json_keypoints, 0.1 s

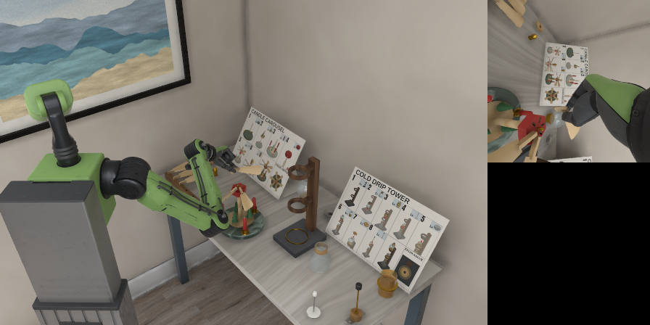R 488 -435 1006, -2 -67 -74, 100 -7 3, 0, tips 15 37 124, 16 55 125, 7 45 63, -10 43 56. Base. Camera -1039 -594 2052, 83 6 -55, 5 -100 -4
{"arm": {"points": [490.5, -354.6, 1095.7, 477.6, -434.1, 1006.2, 497.6, -435.4, 1006.7], "thumb": [15.0, 37.0, 124.2], "index": [16.2, 54.6, 125.1], "middle": [6.8, 44.8, 63.1], "ring": [-10.0, 42.9, 56.1]}, "base": [0.0, 0.0, 0.000]}

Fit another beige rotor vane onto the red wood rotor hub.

{"arm": {"points": [473.7, -385.6, 1088.1, 448.2, -464.2, 1000.4, 467.8, -468.1, 1000.5], "thumb": [17.0, 50.7, 119.3], "index": [18.4, 40.8, 119.3], "middle": [6.8, 44.7, 63.4], "ring": [-10.0, 42.9, 56.0]}}
